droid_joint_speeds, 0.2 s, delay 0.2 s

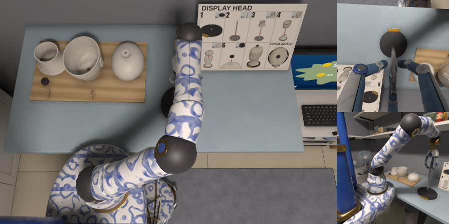R joints 88 45 82 92 -44 83 -65, 434 -260 267, -1 -1 -100, 45 89 -1, 27, tips 0 -22 146, 18 10 146, -19 10 146. Torso joints 573. Base. Camera -27 -206 1213, 33 0 -94, 1 -100 0

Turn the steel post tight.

[0.01, 0.35, 0.36, -0.03, -0.33, 0.27, -1.80, 0.81, 0.000, 0.000, 0.000, 0.000, 0.000, 0.000, 0.000, 0.000, 0.000, -0.006, 0.000, 0.000, 0.00]
